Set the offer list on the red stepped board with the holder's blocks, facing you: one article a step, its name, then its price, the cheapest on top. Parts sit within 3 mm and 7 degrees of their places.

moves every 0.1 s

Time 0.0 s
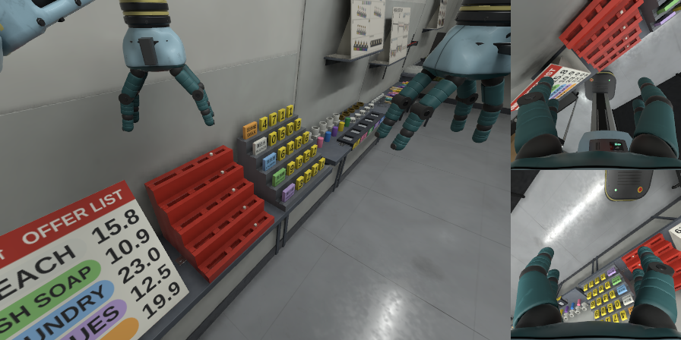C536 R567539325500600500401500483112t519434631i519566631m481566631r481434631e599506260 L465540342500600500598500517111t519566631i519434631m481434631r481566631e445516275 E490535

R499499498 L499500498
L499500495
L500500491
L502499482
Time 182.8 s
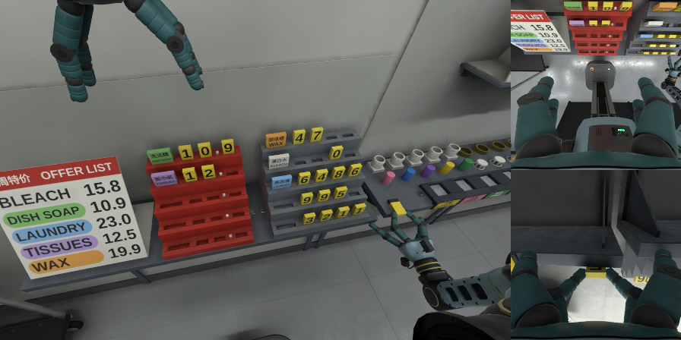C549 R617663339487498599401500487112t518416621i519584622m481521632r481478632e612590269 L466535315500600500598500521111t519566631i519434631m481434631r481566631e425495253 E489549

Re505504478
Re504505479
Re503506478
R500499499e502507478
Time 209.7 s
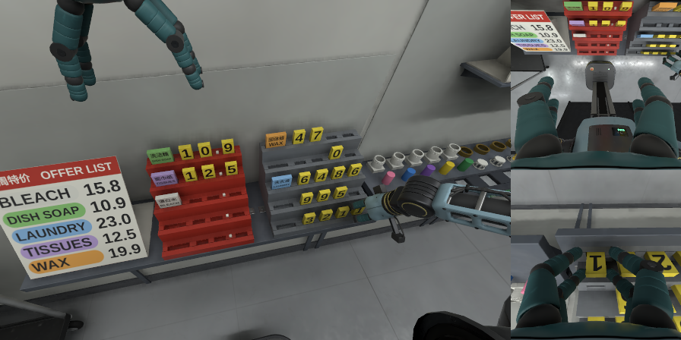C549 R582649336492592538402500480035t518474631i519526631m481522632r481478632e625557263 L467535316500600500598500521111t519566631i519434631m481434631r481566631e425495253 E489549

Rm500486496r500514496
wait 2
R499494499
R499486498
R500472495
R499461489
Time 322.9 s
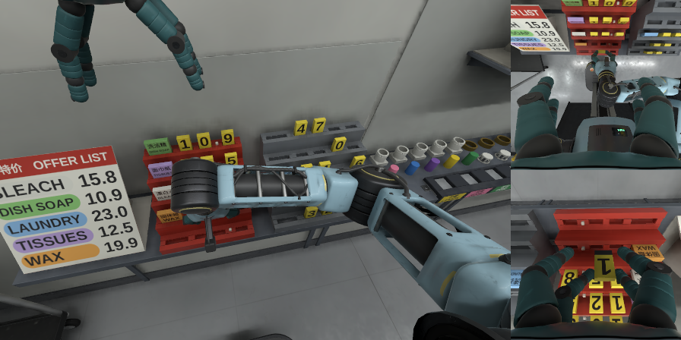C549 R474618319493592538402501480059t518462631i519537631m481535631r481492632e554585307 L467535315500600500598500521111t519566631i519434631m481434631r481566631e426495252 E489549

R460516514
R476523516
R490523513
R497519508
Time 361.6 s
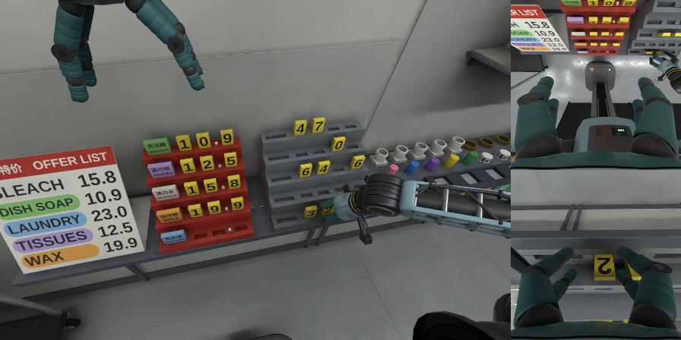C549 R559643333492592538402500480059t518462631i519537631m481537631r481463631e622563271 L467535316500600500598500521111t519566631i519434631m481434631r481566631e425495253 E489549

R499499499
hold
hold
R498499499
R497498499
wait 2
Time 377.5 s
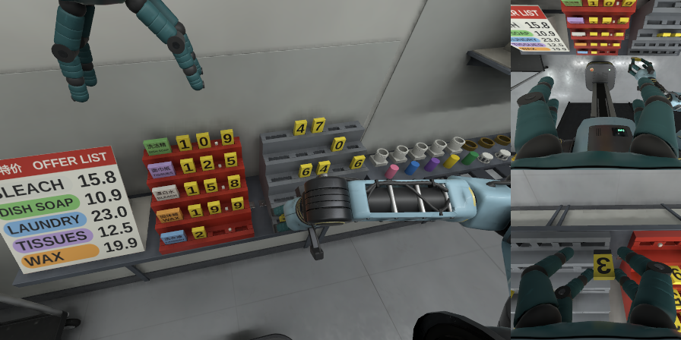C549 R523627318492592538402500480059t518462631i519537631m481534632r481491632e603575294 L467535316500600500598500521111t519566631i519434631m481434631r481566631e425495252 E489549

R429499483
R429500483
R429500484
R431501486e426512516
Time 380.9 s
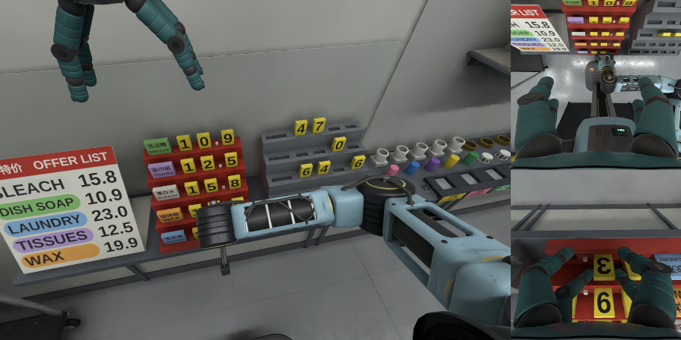C549 R481643316492592538402500480059t518462631i519537631m481534632r481491632e561589305 L467535315500600500598500521111t519566631i519434631m481434631r481566631e426495253 E489549

Rm500510500r500493500
Rm500514499r500494499
Rm500512499r500495500
Rr500499500
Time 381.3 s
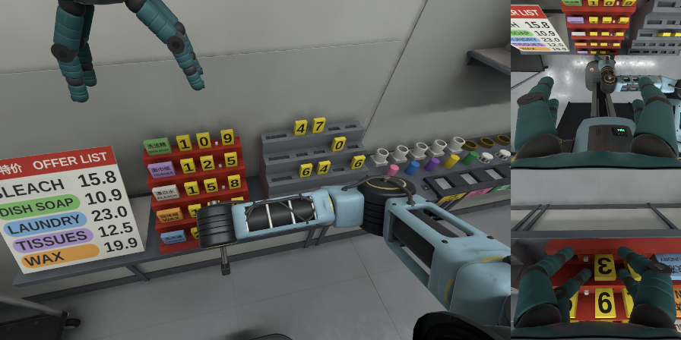C549 R481643316492592538402500480059t518462631i519537631m481543631r481485631e561589305 L467535315500600500598500521111t519566631i519434631m481434631r481566631e425495253 E489549

Rm500503500r500501501
Rm500498501
Rm500497501r500502500
hold
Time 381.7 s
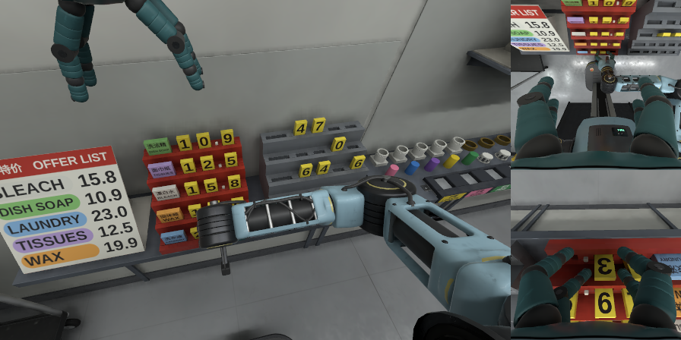C549 R481643316492592538402500480059t518462631i519537631m481541632r481486632e561589305 L467535315500600500598500521111t519566631i519434631m481434631r481566631e426495253 E489549

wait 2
Rm500499500
R500498499
R500492499
R502484498
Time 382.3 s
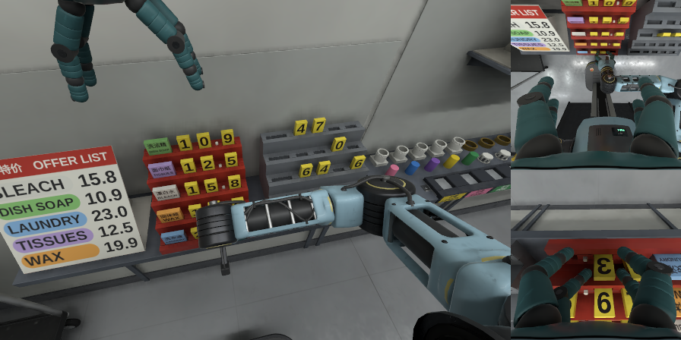C549 R481642316492592538402500480059t518462631i519537631m481539632r481486632e561589305 L467535315500600500598500521111t519566631i519434631m481434631r481566631e426495252 E489549

R507473496
R514464495r500499500
R528463503
R542467515r500499499
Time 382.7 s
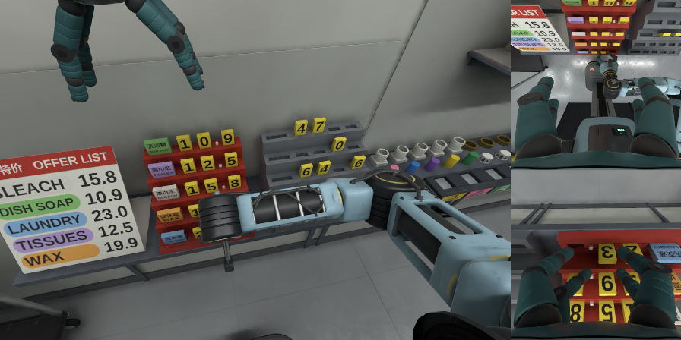C549 R485633315492592538402500479059t518462631i519537631m481539632r481486632e564586306 L467535315500600500598500521111t519566631i519434631m481434631r481566631e426495252 E489549

R552471526
R558474532
R560475534
R561475535e559474485
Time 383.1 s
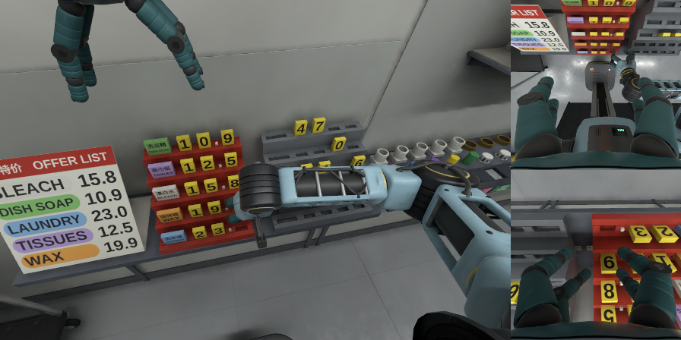C549 R501624325491592538402499479059t518462631i519537631m481539632r481485631e582580305 L467535315500600500598500521111t519566631i519434631m481434631r481566631e425495252 E489549

R561476535e556473481
R561476535e551473478
R561475535e547474475
R561475534
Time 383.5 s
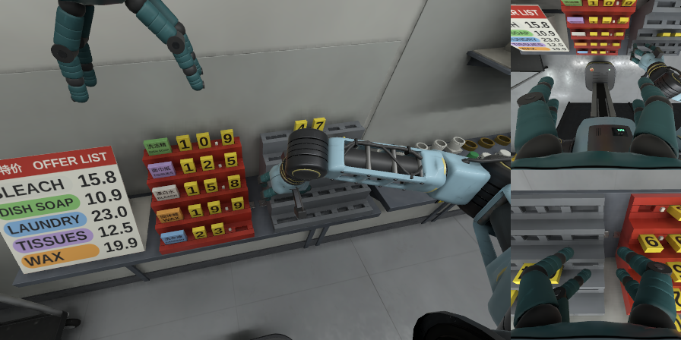C549 R521617336492592538402499479059t518462631i519537631m481539632r481485631e600571298 L467535315500600500598500521111t519566631i519434631m481434631r481566631e425495252 E489549

R560475535
R560475535
R560475535
R560475534
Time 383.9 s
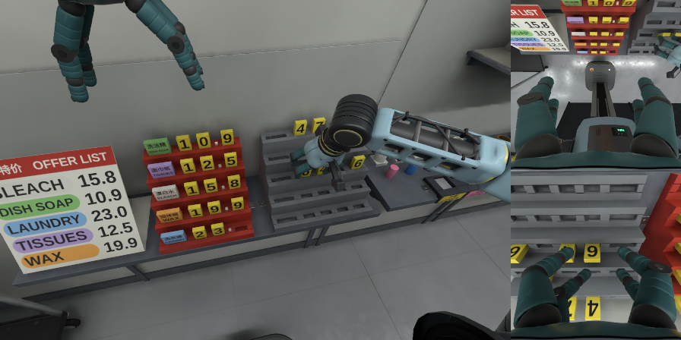C549 R540609348492592538402499479059t518462631i519537631m481539632r481485631e611565289 L467535315500600500598500521111t519566631i519434631m481434631r481566631e425495252 E489549

R558476533
R555478532
R550482531
R543488528
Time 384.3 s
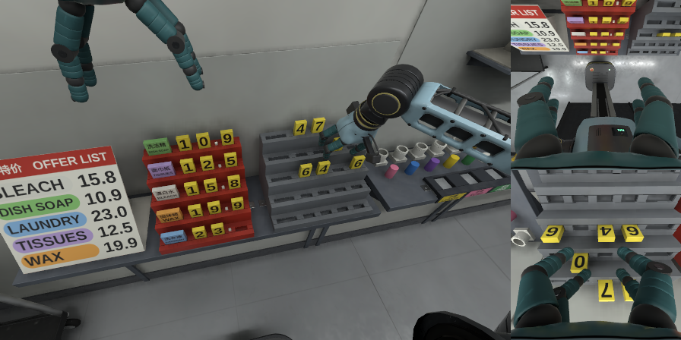C549 R558602359491592537402499479059t518462631i519537631m481539632r481485631e615561284 L467535315500600500598500521111t519566631i519434631m481434631r481566631e425495253 E489549

R530501524
R518515518
R508524512
R502525506
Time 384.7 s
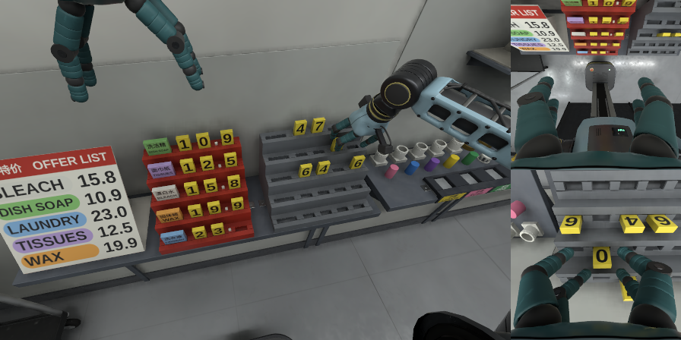C549 R566605366492592537402499479059t518462631i519537631m481539632r481485631e615561284 L467535315500600500598500521111t519566631i519434631m481434631r481566631e425495252 E489549

R500519502
R499513500
R499507499
hold
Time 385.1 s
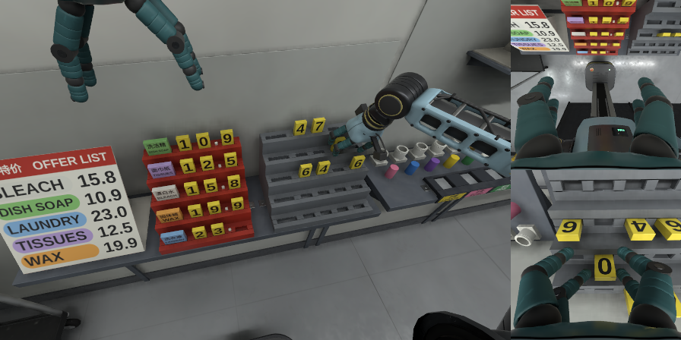C549 R566610367492592538402500480059t518462631i519537631m481539632r481485631e615563284 L467535315500600500598500521111t519566631i519434631m481434631r481566631e425495252 E489549

hold
hold
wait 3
R498499498
hold
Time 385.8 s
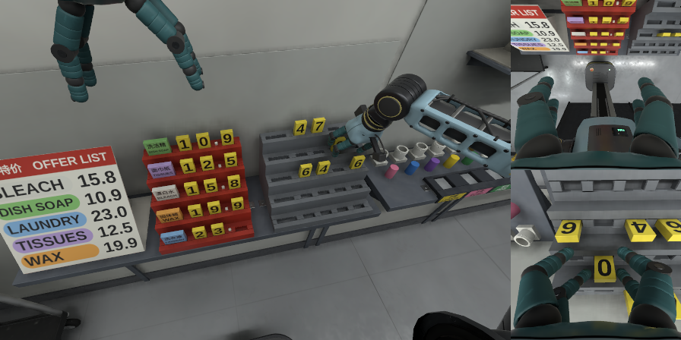C549 R566611367492592538402500480059t518462631i519537631m481539632r481485631e615563284 L467535315500600500598500521111t519566631i519434631m481434631r481566631e425495252 E489549

hold
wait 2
Rm500494499r500507500
hold
Rm500494499
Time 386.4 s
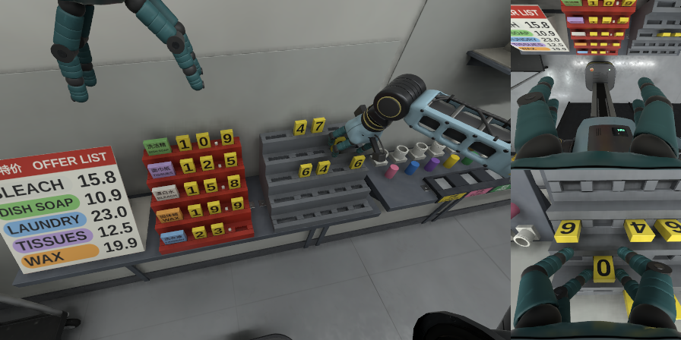C549 R566611367492592538402500480059t518462631i519537631m481536631r481489631e615563284 L467535315500600500598500521111t519566631i519434631m481434631r481566631e425495252 E489549

hold
Rm500494499r500505499
Rm500492499r500507499
Rm500490499r500509498
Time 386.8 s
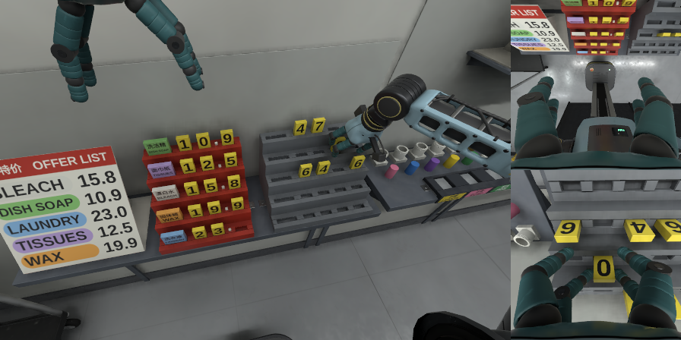C549 R566611367492592538402500480059t518462631i519537631m481535631r481490632e615563284 L467535315500600500598500521111t519566631i519434631m481434631r481566631e425495252 E489549

Rm500489499r500510497
Rm500487499r500511496
Rm500486498r500512494
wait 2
R499494499
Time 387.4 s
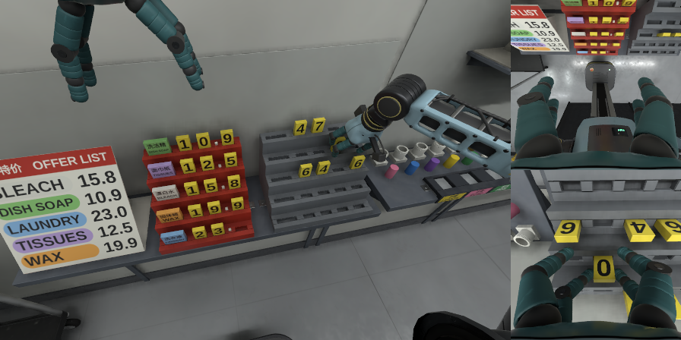C549 R566611367492592538402500480059t518462631i519537631m481534631r481491632e615563284 L467535315500600500598500521111t519566631i519434631m481434631r481566631e425495252 E489549

R500487498
R500474496
R500464491
R496462479
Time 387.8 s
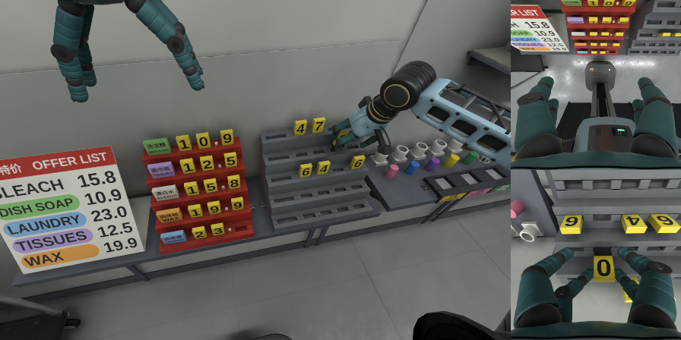C549 R566603365492592538402500480059t518462631i519537631m481534631r481491632e616561283 L467535315500600500598500521111t519566631i519434631m481434631r481566631e425495252 E489549

R490469467
R476485461
R463503459e502496498
R452516459e495503507
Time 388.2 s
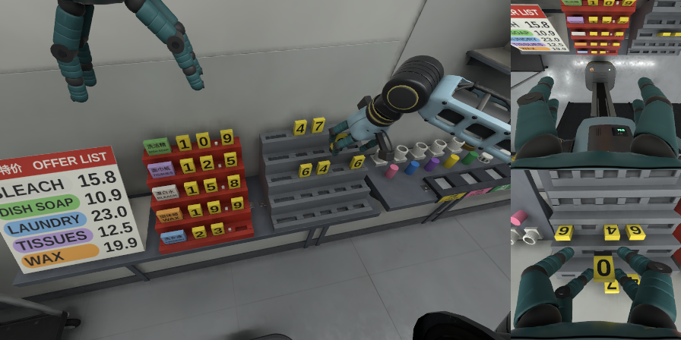C549 R558599354492592539402500480059t518462631i519537631m481534631r481491632e618559281 L467535315500600500598500521111t519566631i519434631m481434631r481566631e425495253 E489549

R446523460e490508514
R443525460
R443526461
R444526461
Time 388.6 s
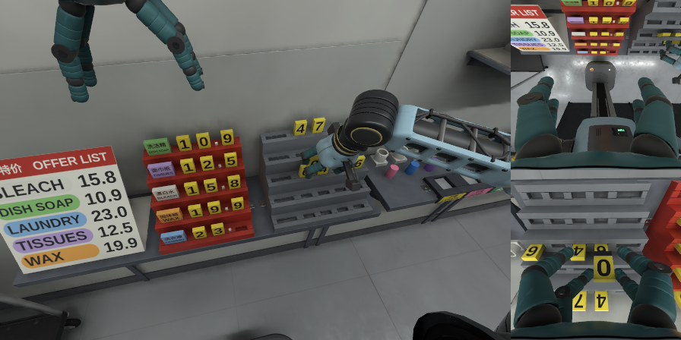C549 R541607342493592538402501480059t518462631i519537631m481534631r481491632e614562286 L467535315500600500598500521111t519566631i519434631m481434631r481566631e425495252 E489549

R444526461
R444526461
R444526461
R443526461
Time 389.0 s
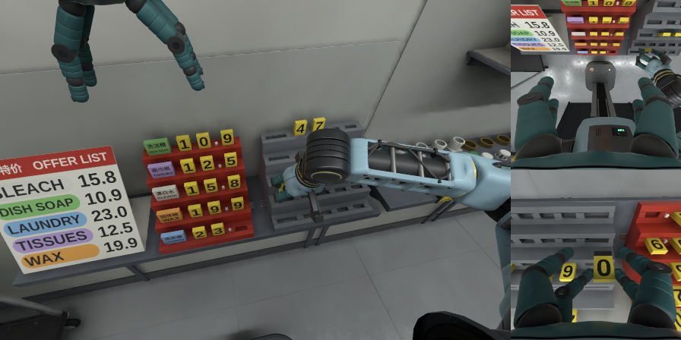C549 R523616330493592538402500480059t518462631i519537631m481534631r481491632e604570295 L467535315500600500598500521111t519566631i519434631m481434631r481566631e425495252 E489549

R443526461e451524528
R444525461e447525524
R445526464
R451529475
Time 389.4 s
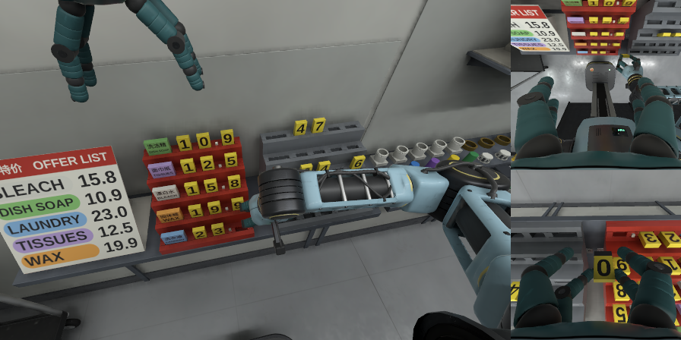C549 R506624318493592538402501480059t518462631i519537631m481534631r481491632e588578303 L467535315500600500598500521111t519566631i519434631m481434631r481566631e426495252 E489549

R458532488
R471533500
R483532507
R492526508
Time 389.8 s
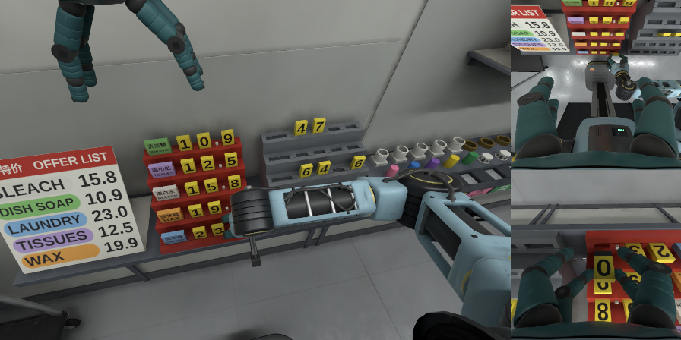C549 R496635318493592538402501480059t518462631i519537631m481534631r481491632e577585305 L467535315500600500598500521111t519566631i519434631m481434631r481566631e426495252 E489549

R497519506
R500511503
hold
hold
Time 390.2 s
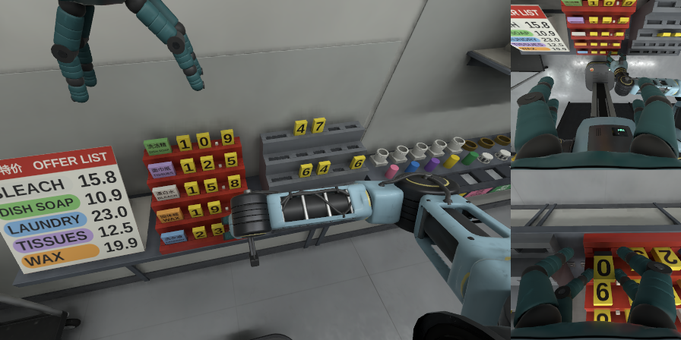C549 R496639319492592538402500480059t518462631i519537631m481534631r481491632e576586304 L467535315500600500598500521111t519566631i519434631m481434631r481566631e426495252 E489549

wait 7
R501500499
R501501499
R501503499
R500505499
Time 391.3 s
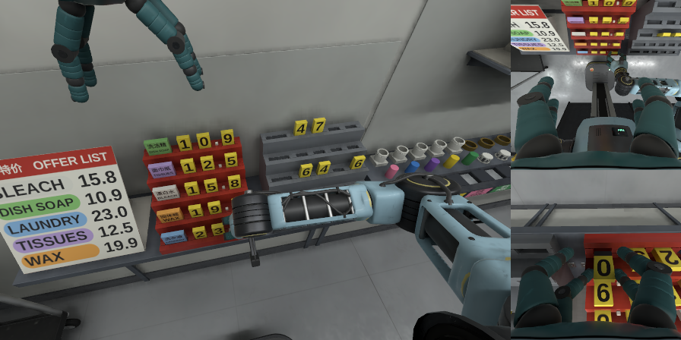C549 R496639319492592538402500480059t518462631i519537631m481534631r481491632e576586304 L467535315500600500598500521111t519566631i519434631m481434631r481566631e426495252 E489549

R500506499
R500507499
R500507499
R500507499
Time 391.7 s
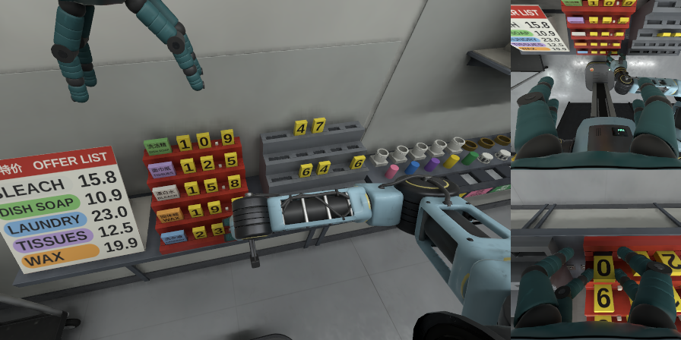C549 R496641319492592538402500480059t518462631i519537631m481534631r481491632e576587303 L467535315500600500598500521111t519566631i519434631m481434631r481566631e426495252 E489549

R500507499
R500506499
R500504499
hold
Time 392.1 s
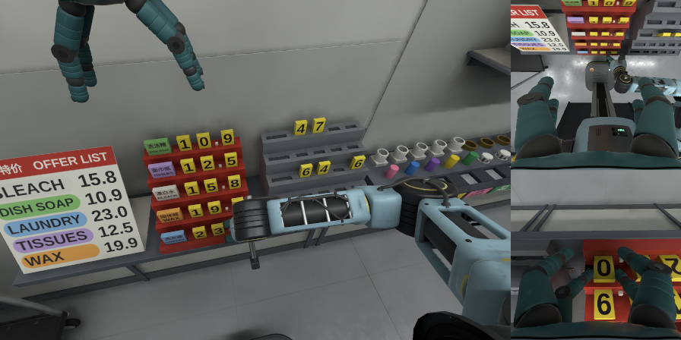C549 R496644319492592538402500480059t518462631i519537631m481534631r481491632e576588303 L467535315500600500598500521111t519566631i519434631m481434631r481566631e426495252 E489549

hold
hold
Rm500507500r500493500
Rm500511500r500494499
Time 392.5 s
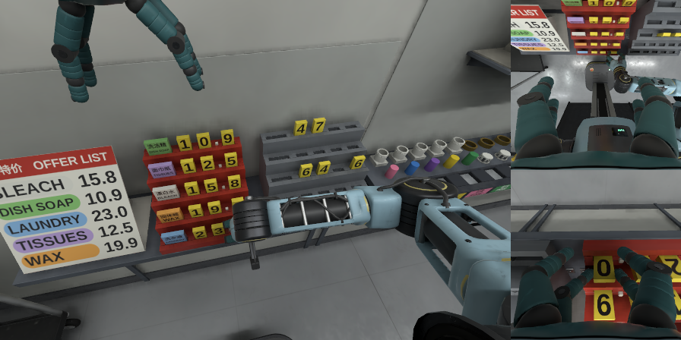C549 R496644319492592538402500480059t518462631i519537631m481536631r481489631e576588303 L467535315500600500598500521111t519566631i519434631m481434631r481566631e426495253 E489549

Rm500514499r500494499
Rm500507500r500494500
Rm500498500r500498500
Rm500494500
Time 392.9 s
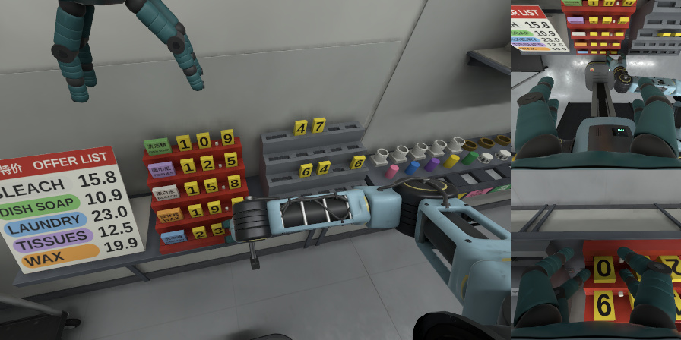C549 R496644319492592538402500480059t518462631i519537631m481544631r481484631e576588303 L467535315500600500598500521111t519566631i519434631m481434631r481566631e426495252 E489549

Rm500494500r500501500
hold
hold
R500494499t500491500i500509500m500507500r500469500
R501487498t500479500i500521500m500519500r500457500
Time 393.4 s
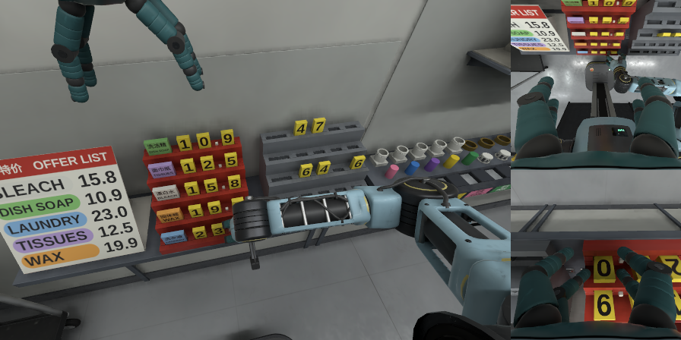C549 R496643319492592538402500480062t518461631i519538631m481540631r481480632e576588303 L467535315500600500598500521111t519566631i519434631m481434631r481566631e426495252 E489549

R503473497t500475501i500527500m500526500r500455500
R508461496t500482500i500522499r500470498
R517449495t500490499
R528443495e525473504
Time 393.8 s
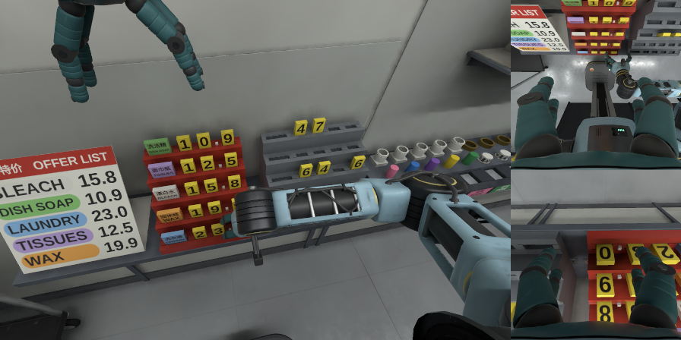C549 R498633318492592538402500480112t518436632i519564631m481565631r481437632e579584304 L467535315500600500598500521111t519566631i519434631m481434631r481566631e426495252 E489549

R540442497i500502500
R548445500
R553451503
R554458505
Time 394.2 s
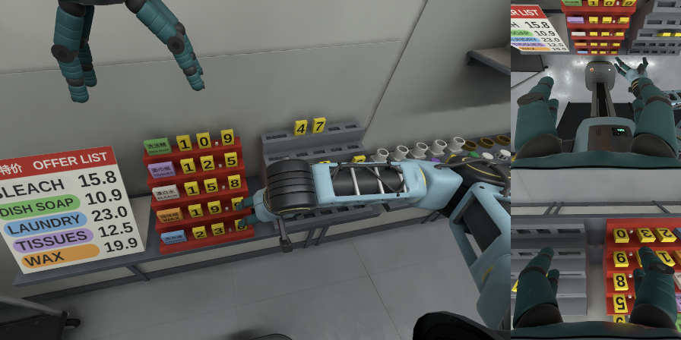C549 R512615318491592538402499479112t518434631i519566631m481566631r481434631e592575302 L467535315500600500598500521111t519566631i519434631m481434631r481566631e425495252 E489549

R549466506
R542473505
R531480504
R521487503
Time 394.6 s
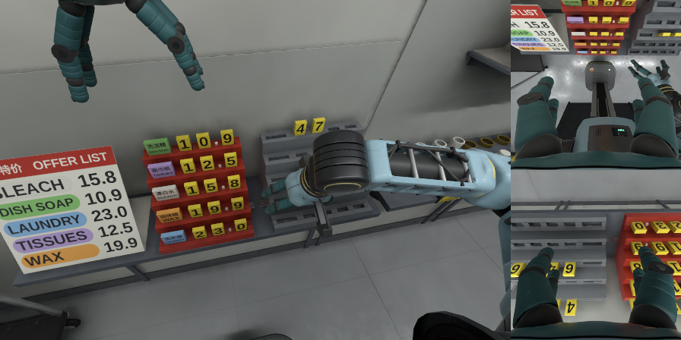C549 R526606320491592538402499479112t518434631i519566631m481566631r481434631e605567294 L467535315500600500598500521111t519566631i519434631m481434631r481566631e425495253 E489549

hold
R505496500
hold
hold
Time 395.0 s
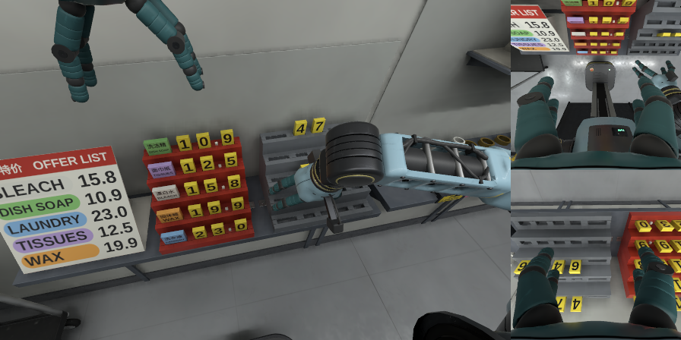C549 R529604321492592538402500479112t518434631i519566631m481566631r481434631e608566292 L467535315500600500598500521111t519566631i519434631m481434631r481566631e425495253 E489549

hold
hold
hold
hold
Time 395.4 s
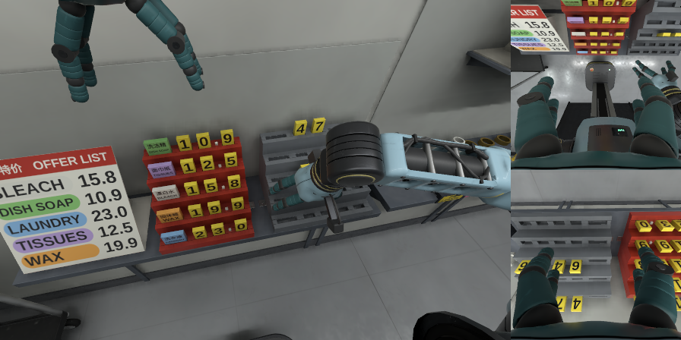C549 R529604321492592538402500480112t518434631i519566631m481566631r481434631e608566292 L467535315500600500598500521111t519566631i519434631m481434631r481566631e425495253 E489549

hold
hold
hold
hold
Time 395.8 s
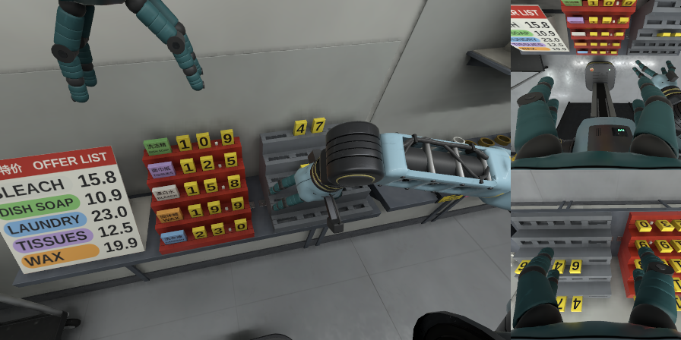C549 R529604321492592538402500480112t518434631i519566631m481566631r481434631e608566292 L467535315500600500598500521111t519566631i519434631m481434631r481566631e425495253 E489549

done
